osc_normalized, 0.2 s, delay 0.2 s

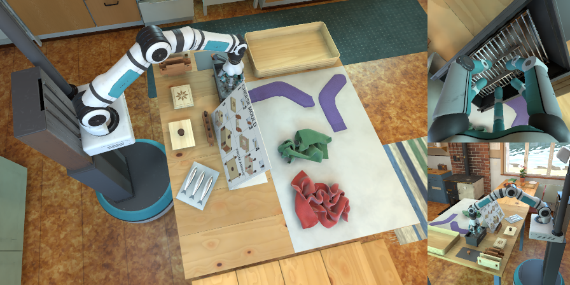R 705 128 97, -4 1 -100, 99 -13 -4, 52, tips 0 -35 147, 33 -10 146, 20 27 146, -20 27 146, -32 -11 147. Base. Camera 335 -633 1252, 14 36 -92, 95 -32 2

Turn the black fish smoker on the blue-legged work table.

[0.006, 0.015, 0.066, -0.003, -0.024, 0.001, 0.34, 0.000, 0.000, 0.000, 0.000, 0.000, 0.000, 0.000, 0.000, 0.000, 0.000, 0.000, 0.000, 0.000, 0.000, 0.000, 0.000, 0.000, 0.000]
